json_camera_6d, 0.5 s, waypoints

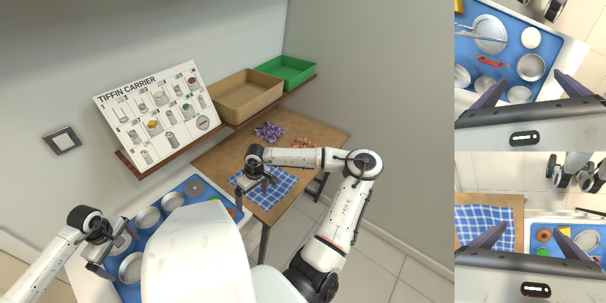R 103 200 864, 5 73 69, -78 45 -43, 128. L -358 363 720, 5 72 69, -27 67 -69, 128. Base. Camera 900, -5 -73 -69
{"right": {"position": [0.103, 0.200, 0.864], "rotation": [0.623, 0.516, -0.588, -0.781, 0.454, -0.429], "gripper": 0.128}, "left": {"position": [-0.358, 0.363, 0.720], "rotation": [0.962, 0.149, -0.230, -0.269, 0.673, -0.689], "gripper": 0.128}, "base": [0.000, 0.000, 0.000]}

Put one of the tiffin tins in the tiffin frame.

{"right": {"position": [0.104, 0.200, 0.864], "rotation": [0.623, 0.516, -0.588, -0.781, 0.454, -0.429], "gripper": 0.128}, "left": {"position": [-0.359, 0.397, 0.755], "rotation": [0.941, -0.263, 0.210, 0.333, 0.635, -0.697], "gripper": 0.128}, "base": [0.000, 0.000, 0.000]}
